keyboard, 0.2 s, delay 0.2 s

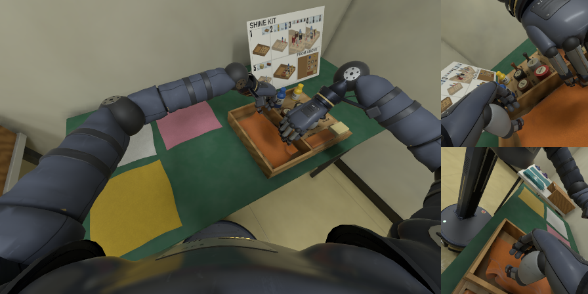R 248 438 311, -1 100 -1, -89 -2 -45, 20, tips 15 29 124, 21 65 125, 4 65 125, -13 65 122, -28 67 109. L 173 438 456, 17 98 9, -88 19 -44, 20, tips 15 -29 124, 21 -64 125, 4 -64 125, -13 -65 121, -28 -67 109. Base. Head -3 57. Camera 524, 0 84 54, 100 0 0

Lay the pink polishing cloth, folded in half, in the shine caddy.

R> a3 r12 s1 L> a3 r12 s1 j1 x1
